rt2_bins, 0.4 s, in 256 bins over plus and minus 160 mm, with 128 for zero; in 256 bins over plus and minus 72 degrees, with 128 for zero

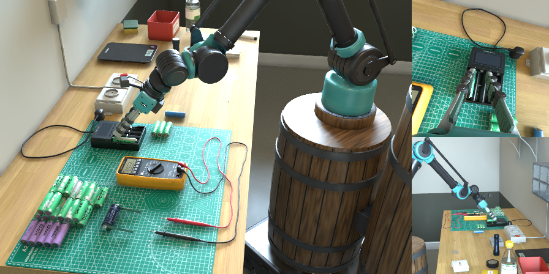R 480 660 58, 42 43 -80, 71 -71 -1, 26. Camera -574 1185 813, 65 -52 -56, -62 -79 1

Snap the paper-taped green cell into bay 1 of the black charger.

0 129 110 162 126 129 128 167
